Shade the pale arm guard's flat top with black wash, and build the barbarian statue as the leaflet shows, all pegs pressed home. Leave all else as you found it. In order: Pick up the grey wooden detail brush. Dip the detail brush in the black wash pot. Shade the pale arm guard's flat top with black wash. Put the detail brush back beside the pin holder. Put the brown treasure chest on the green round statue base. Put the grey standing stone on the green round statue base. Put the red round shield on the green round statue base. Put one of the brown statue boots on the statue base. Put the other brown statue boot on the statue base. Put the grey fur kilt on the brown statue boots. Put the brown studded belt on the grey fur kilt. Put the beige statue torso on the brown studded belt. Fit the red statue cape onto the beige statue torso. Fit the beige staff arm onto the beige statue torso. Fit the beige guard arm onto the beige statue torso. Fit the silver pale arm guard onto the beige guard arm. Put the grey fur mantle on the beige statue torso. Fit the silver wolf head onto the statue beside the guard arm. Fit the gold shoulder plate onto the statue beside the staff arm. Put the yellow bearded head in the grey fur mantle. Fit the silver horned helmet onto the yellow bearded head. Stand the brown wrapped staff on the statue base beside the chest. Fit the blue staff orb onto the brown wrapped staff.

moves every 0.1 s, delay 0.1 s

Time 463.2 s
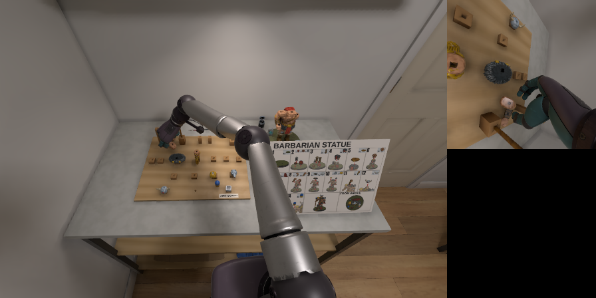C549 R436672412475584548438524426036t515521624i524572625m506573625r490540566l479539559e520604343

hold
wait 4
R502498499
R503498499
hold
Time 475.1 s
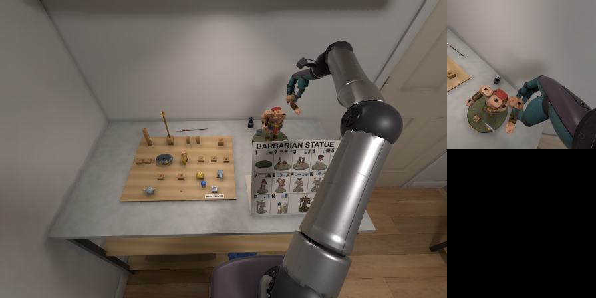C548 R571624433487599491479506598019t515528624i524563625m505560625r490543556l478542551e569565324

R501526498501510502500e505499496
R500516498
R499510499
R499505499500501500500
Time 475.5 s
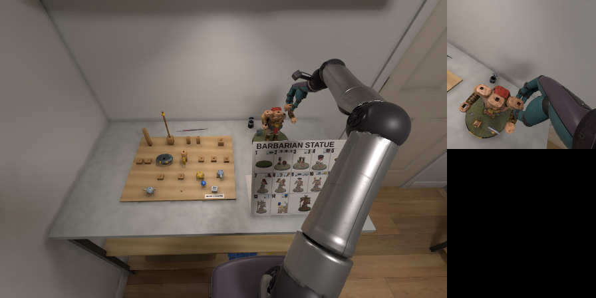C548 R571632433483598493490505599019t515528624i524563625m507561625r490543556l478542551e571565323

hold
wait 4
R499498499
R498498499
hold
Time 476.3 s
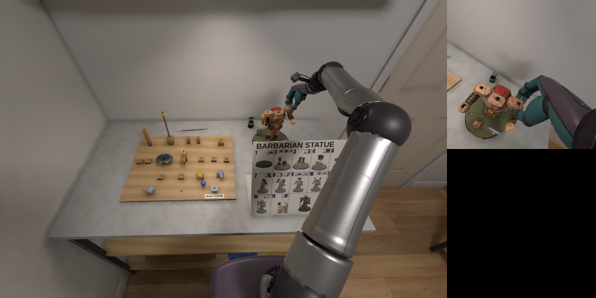C548 R571633433483598493491505599019t515528624i524563625m507561625r490543556l478542551e571565323

hold
Rt504524492i497484494m499491496
hold
hold
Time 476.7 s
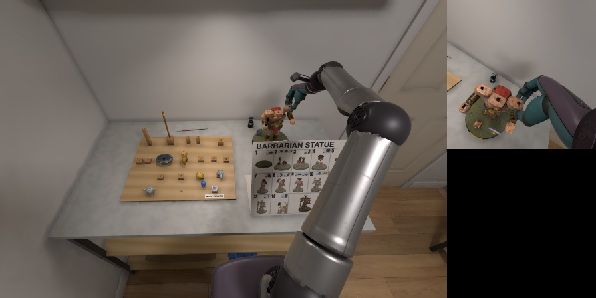C548 R570633433483598493491505599019t516528624i523563625m506561625r490543556l478542551e571565323

R500501499
R500502499499500499500
R500504499
R500505499499501498500
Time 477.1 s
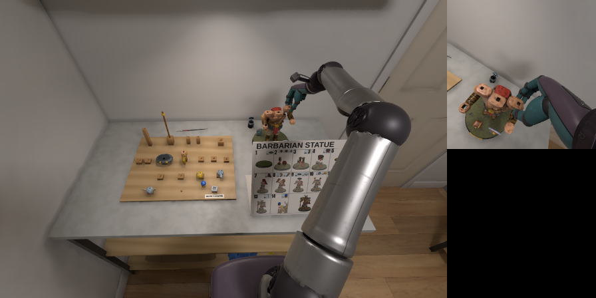C548 R570634433484598493491506599019t516528624i523563625m506560625r490543556l478542551e570565324

R500505499499501499500
R500504499t502524491i498484494
R500502499
R500502499
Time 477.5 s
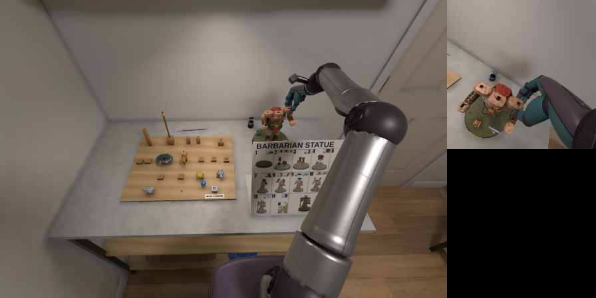C548 R571636433485598492492507599019t516528624i522563625m506560625r490543556l478542551e570565324

hold
R499502499
R499502499
R499503499
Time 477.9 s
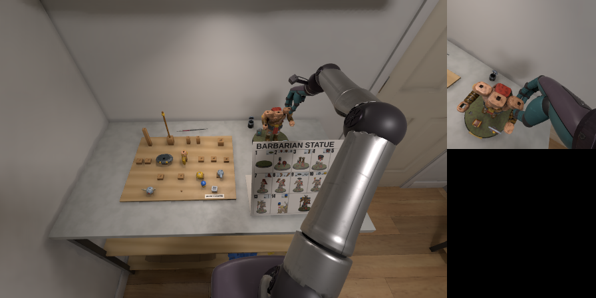C548 R571636433485598492492507599019t516528624i522563625m506560625r490543556l478542551e570566324

R499504498t501524492
R499506498
R499507498
R499507499
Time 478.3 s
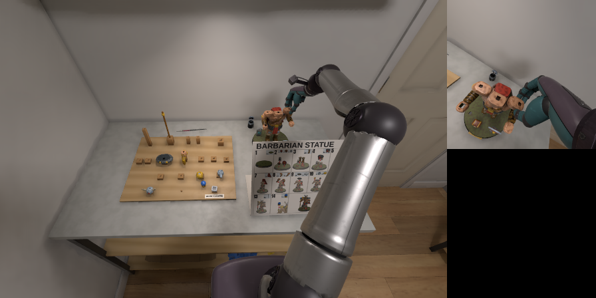C548 R574635432484598492493507600019t514528624i522563625m506561625r490543556l478542551e573564323

R500504499
hold
hold
hold
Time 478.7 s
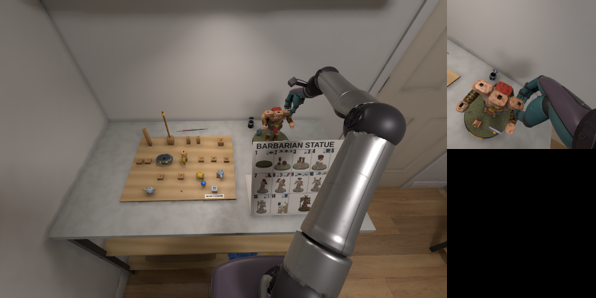C548 R571639433485598492492507599019t514528624i522563625m506561625r490543556l478542551e570566325

hold
R499502499t504524492m500490495
R499504499
R499505499
hold
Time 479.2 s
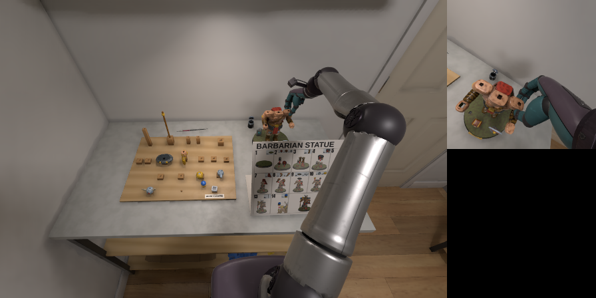C548 R574638432485599492493507600019t514528624i522563625m506560625r490543556l478542551e573565323

R499505499
hold
hold
hold
R500499499500500500500
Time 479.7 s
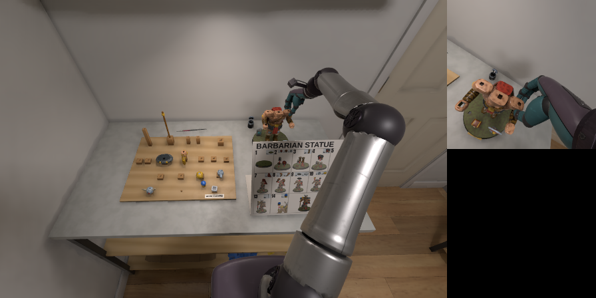C548 R574638432485599492493506600019t514527624i522562625m506560624r490543556l478542551e573565324

hold
hold
hold
R500499499
hold
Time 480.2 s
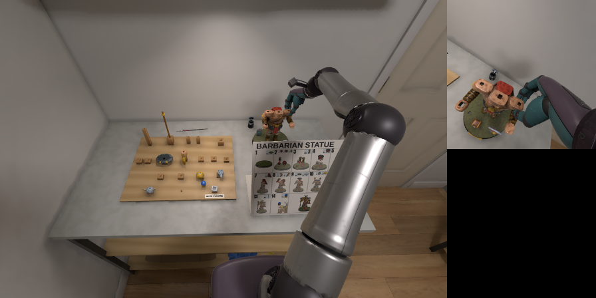C548 R574637432484598492493507600019t514528624i522563625m506560625r490543556l478542551e574565323

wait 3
Rt502513497i499493498m500495498
Rt499500500i500499500m500499500
Rt500498500i500502500m500502500
Rt500496500i500504500m500504500
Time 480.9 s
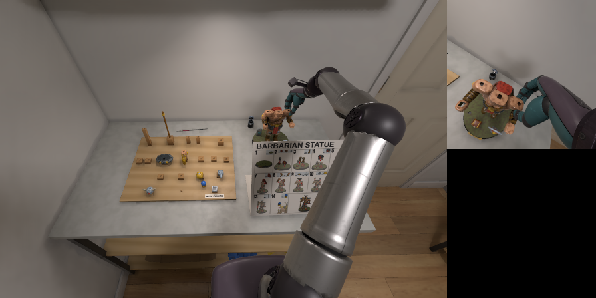C548 R574637432485598492493507600023t514525624i522564625m506561625r490543556l478542551e574565323

Rt500493500i500509500m500512500r500499502l500499501
Ri501509500r500500504l500500503
Rt500497500i501506500r500499504l500499504
Rt501500500i501502500r500498506l501497504
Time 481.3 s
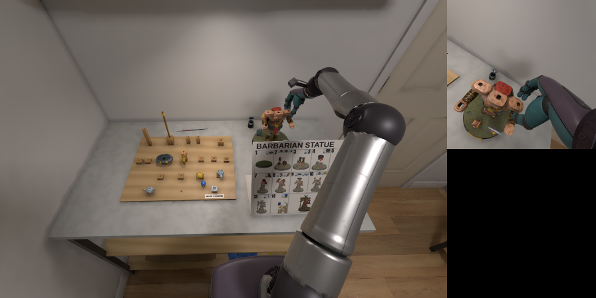C548 R571639433485599492492507599039t514519624i523573625m506573625r490542560l478541554e571567325

R499501498r500498505l501498505
R498503498r500499504
R499502498t500501500
R500495500r500500502l500500502
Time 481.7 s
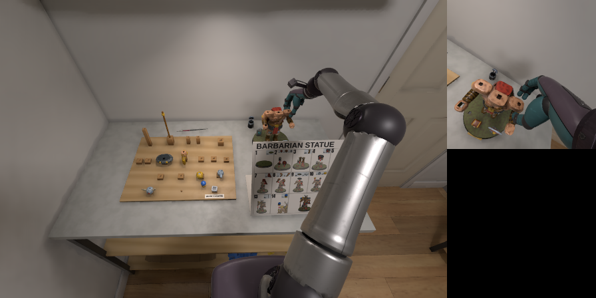C548 R571640433485599492492506599038t515520624i523573625m506573625r490541565l479539558e571567325

R503484502500501500500
R504473504500502500500
R500470503500505500500
R490474498500507500500
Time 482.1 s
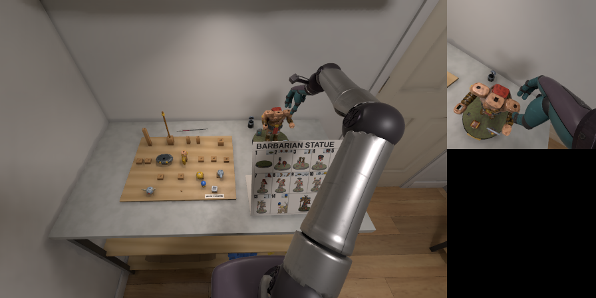C548 R572633434484598493494507600037t515521624i523573625m506573625r490541566l478539560e569566325

R475482491500510500500
R460487484500513501500
R449491478501516501500
R442492473501518501500
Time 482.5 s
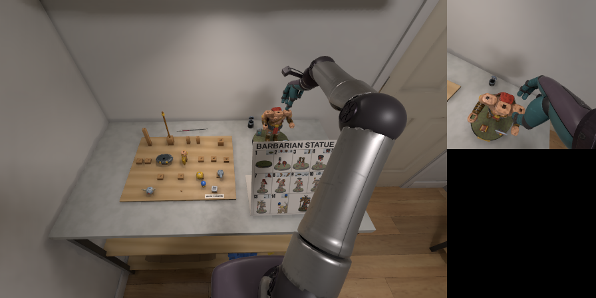C548 R558628430482598496511506599037t515521624i523573625m506573625r490541566l478539560e561556320

R439492469501519501500
R439492465501520501500
R440492461501520501500
R442492458501520501500
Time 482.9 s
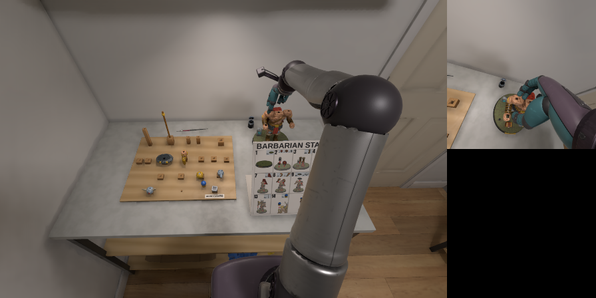C548 R544624419481598501531505595037t515521624i523573625m506573625r490541566l478539560e546541308

R444492455501520501500
R447493453502521501500
R450494450502521501500
R452494447501521501500
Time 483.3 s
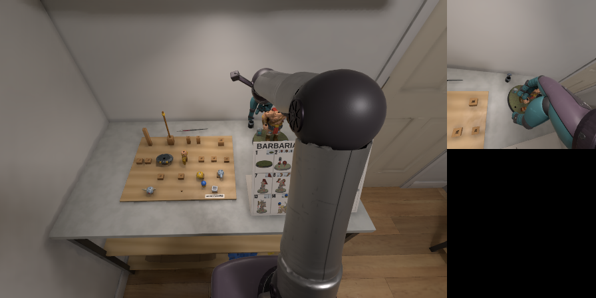C548 R525622404481598507552504585037t515521624i523573625m506573625r490541566l478539560e530534295

R455494444501520501500
R457494443501520500500
R459495441501520500500
R460497441501521500500
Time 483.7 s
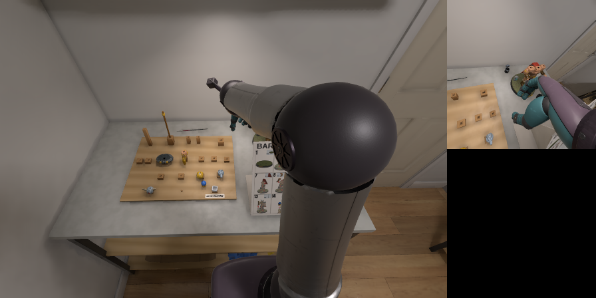C548 R508620383482597514572503569037t515521624i523573625m506573625r490541566l478539560e524531281

R461502441501521500500
R462511442501520500500
R465524447501520500500
R470539455501520500500
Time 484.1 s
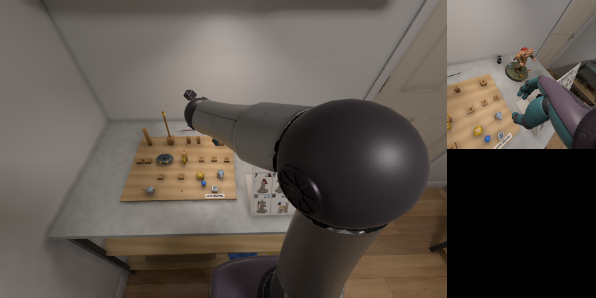C548 R497623367485597519585502553037t515521624i523573625m506573625r490541566l478539560e523530275

R477552466501521499500e466511521
R486562478501521499500e458517529
R493567487501520500500
R497570494501520500500
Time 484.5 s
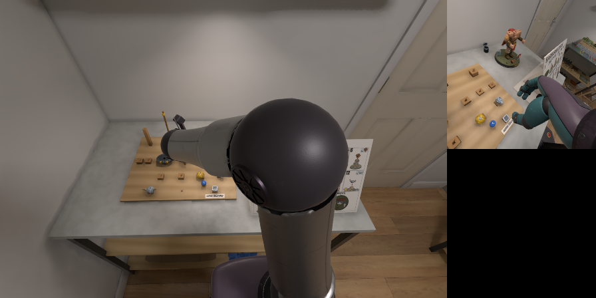C548 R491646358492597524596501528037t515521624i523573625m506573625r490541566l478539560e510535283

R499568497501519500500
R500564498501518500500
R501554498501515500500
R501540498501511500500
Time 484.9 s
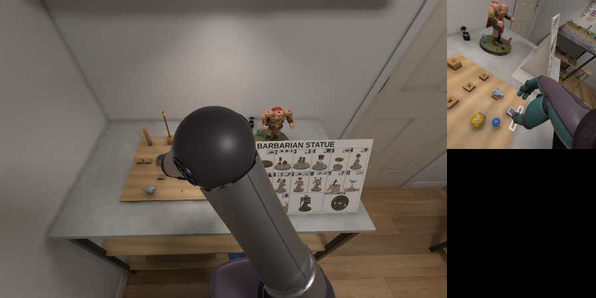C548 R491666358498596526600500508037t515521624i523573625m506573625r490541566l478539560e495546294

R501526499500507500500
R501515499
R501508499
hold
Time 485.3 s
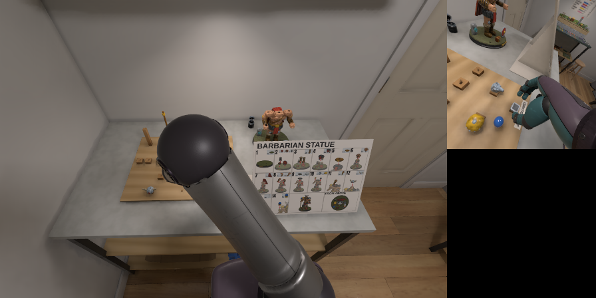C548 R491672358499597526600500504037t515521624i523573625m506573625r490541566l478539560e490551297

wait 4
R502499499
hold
hold
R502499500
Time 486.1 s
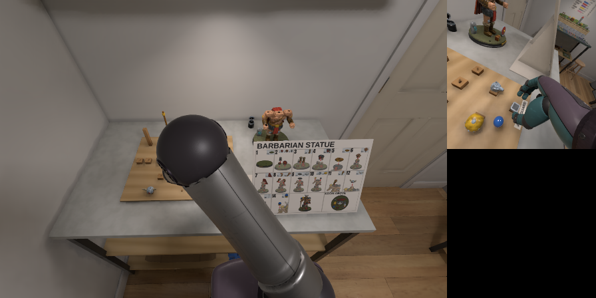C548 R491672358499597526600500504037t515521624i523573625m506573625r490541566l478539560e490551297

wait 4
Rt500497501i500505501m499496498
Rt500487502i498516502m499483488
Rt500476500i496526500m499472467
Rt500472498i495526497m500477458
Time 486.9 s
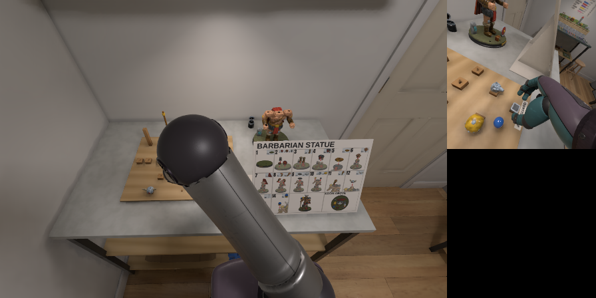C548 R491672358499597526600500504044t515513626i523584627m506561618r490541566l478539560e490551297

Rt500479497i494517496m501488464
Ri495508498m501498481
hold
Rm500500498
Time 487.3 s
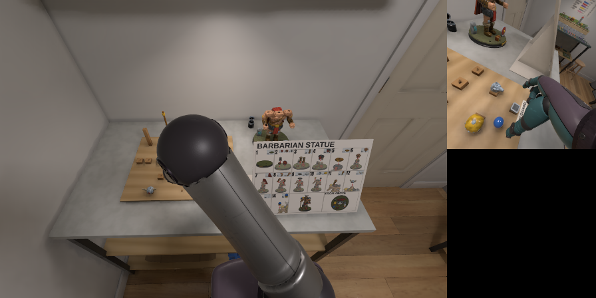C548 R491672358499597526600500504071t515488623i516606623m506544576r490541566l478539560e490551297

Rm500500499
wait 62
Rt500512502i500488502
Rt500516502i500483502
Rt500515501i500485501
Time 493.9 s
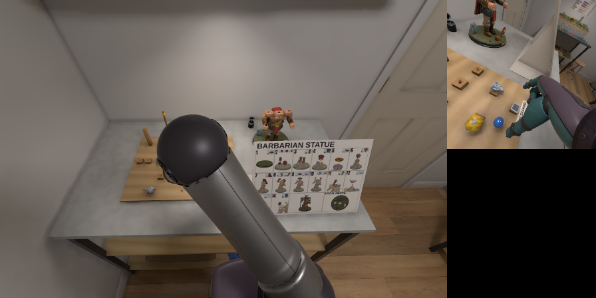C548 R491672358499597526600500504052t515500625i515592626m506544574r490541566l478539560e490551297

Rt500510500i500489500
Rt500508500i500489500
Rt500512500i500489500
Rt500511500i500489500
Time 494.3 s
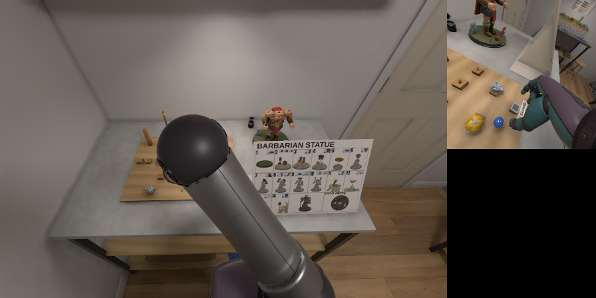C548 R491672358499597526600500504037t515510625i515580626m506544574r490541566l478539560e490551297

Ri500495500
Rt500507500i500495500
Rt500502499i500494499l501500499
Rt501510498i501485497m500500497r500500498l501500498
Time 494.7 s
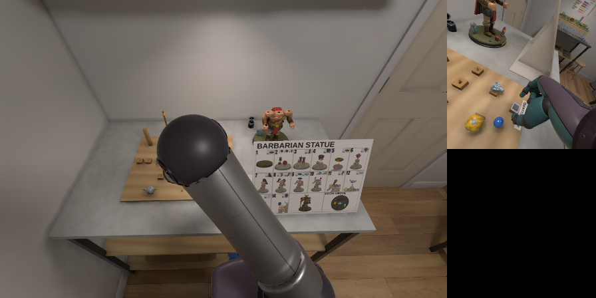C548 R491672358499597526600500504022t515520624i515571625m506543574r490541566l479539560e490551297

Rt500504499i500495499m500500499r500499500l501500500
Rt501512498i501491498m500500498r500500498l500500498
Rt499497501i499507502m500500502r500500501l500500501
R501501499
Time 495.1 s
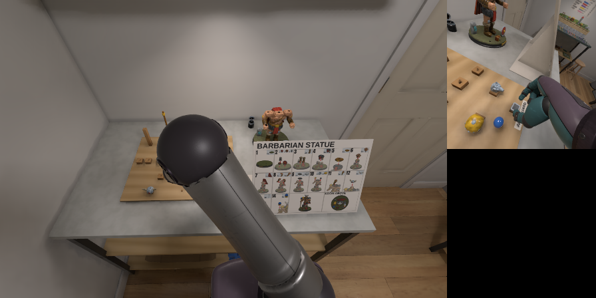C548 R491672358499597526600500504010t516528623i516564624m506543572r490540565l479539558e490551297

R502506499501500500500
R502512499t500497500i500503500
R502517499
R502518499
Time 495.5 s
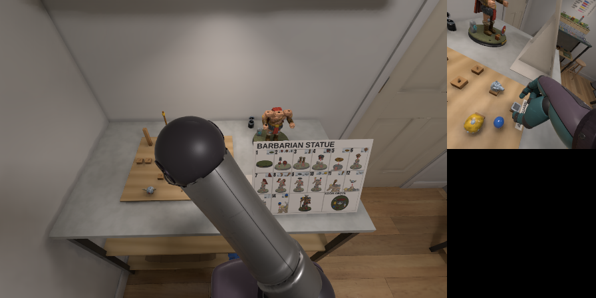C548 R491675358499596527600500504021t515522624i515572625m506543574r490540566l479539560e488553298

R501515499e486512500
R501510499e487509497
hold
hold
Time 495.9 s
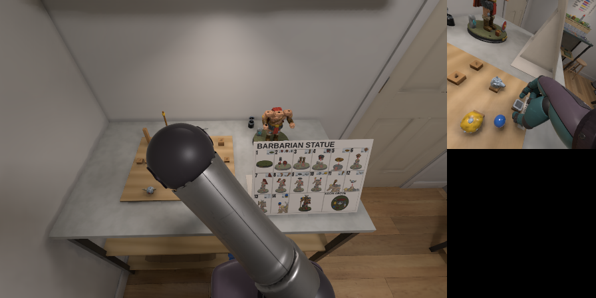C548 R491680358499596527600500504021t515521624i515572625m506543574r490540566l479539560e484556298

hold
Rt500501500i499499500
Rt500505500i499495500
Ri500495500
Rt500504500i500495500
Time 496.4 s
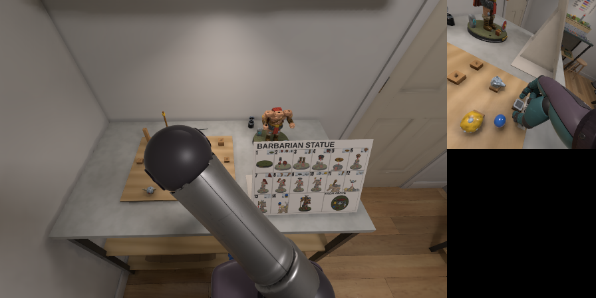C548 R492680358499596527600500504016t515525624i515569625m506543574r490540566l479539560e484556298

Rt500504500i500494500
Ri500495500
Rt500503500i501494500
Rt500501500
